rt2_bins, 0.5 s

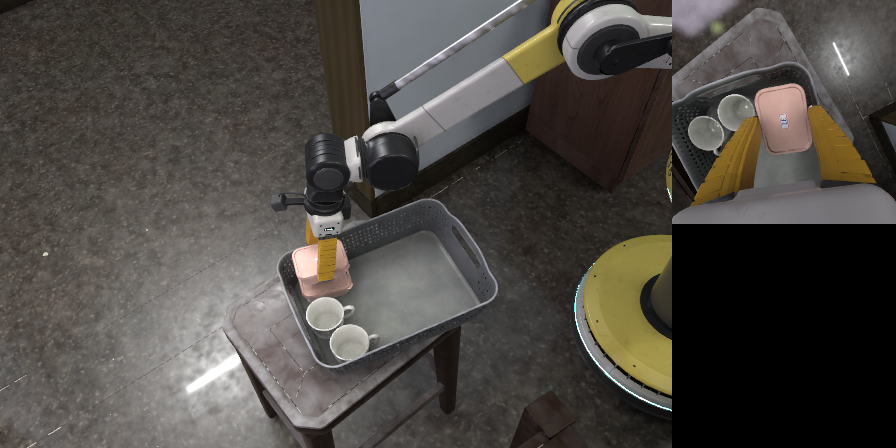R 799 216 654, 16 8 -98, 43 -90 0, 69. Camera 542 849 1640, 19 -58 -79, -98 -19 -10

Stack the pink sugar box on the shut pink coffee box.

0 127 129 109 128 128 128 120
